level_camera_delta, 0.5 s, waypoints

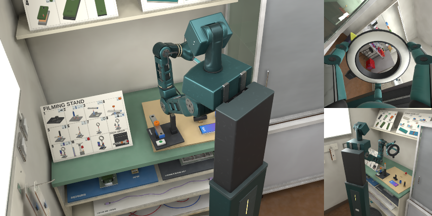R 176 857 1419, 99 5 -10, -7 -44 -90, 145, tips 0 -80 153, 70 40 153, -70 41 152. Base. Camera 1375, -4 64 77, 100 7 0

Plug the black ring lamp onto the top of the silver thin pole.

R497500501500500500485t500515503i484484504m517483505 B500500652
